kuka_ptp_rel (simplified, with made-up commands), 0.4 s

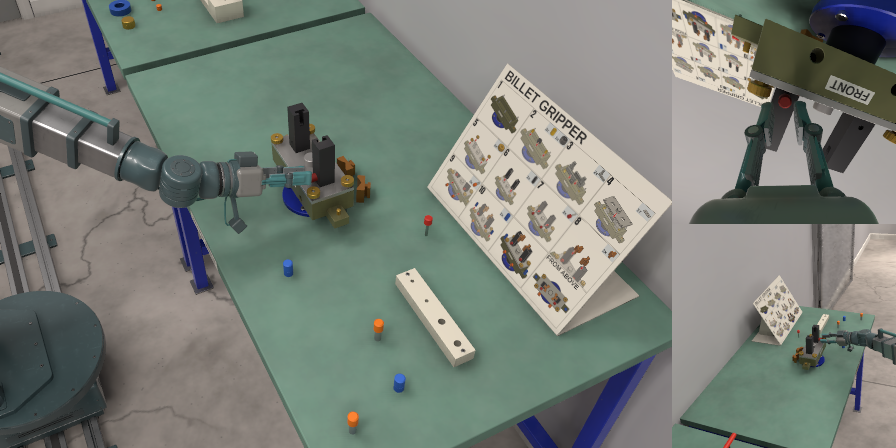R joints 45 75 59 59 87 -37 60, 666 -420 121, 96 -12 -25, 2 92 -38, 23. Torso joints 678. Base. Camera 273 -1321 1027, 32 61 -73, 89 -46 0

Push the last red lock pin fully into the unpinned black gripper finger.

PTP_REL {A1 0.62, A2 6.20, A3 -10.0, A4 -10.0, A5 -8.02, A6 -1.44, A7 9.94}
